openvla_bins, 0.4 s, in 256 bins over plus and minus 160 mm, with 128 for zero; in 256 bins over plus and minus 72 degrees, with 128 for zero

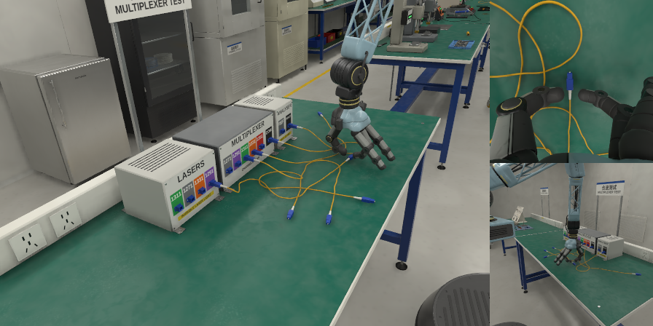R 345 -25 1233, 15 86 49, 71 25 -66, 23, tips 0 -24 158, 30 125 157, 0 22 160, -30 125 157. Camera 585, -7 -89 -46

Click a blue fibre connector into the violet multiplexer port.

129 137 134 128 128 128 37 128 128 128 128 128 128 128 128 128 128 128 128
